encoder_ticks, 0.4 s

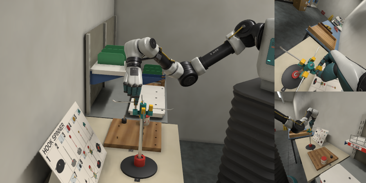R joints 35 33 92 62 -100 -39, 522 -335 308, 0 0 -100, 61 80 0, 4, tips 15 34 124, 16 60 125, 7 45 62, -10 43 56, -22 42 51. Torso joints 449. Base. Camera 1223 509 764, -60 -72 -35, -78 62 6
2442,2420,3100,2755,910,1601,4,15,34,124,16,60,125,7,45,62,-10,43,56,-22,42,51,449,0,0,2048

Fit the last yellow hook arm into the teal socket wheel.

2424,2412,3127,2709,917,1627,0,17,48,120,17,47,121,7,45,62,-10,43,56,-22,42,50,449,0,0,2048
